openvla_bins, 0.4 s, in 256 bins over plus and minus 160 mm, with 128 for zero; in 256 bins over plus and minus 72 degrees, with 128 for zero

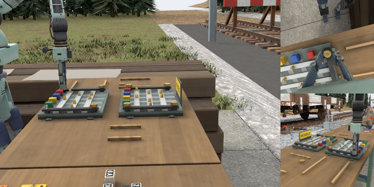R -369 -42 1818, 2 97 23, -3 -23 97, 37. Base. Camera 439, -2 -97 -24

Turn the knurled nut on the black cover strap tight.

130 125 127 127 75 115 68 128 128 128
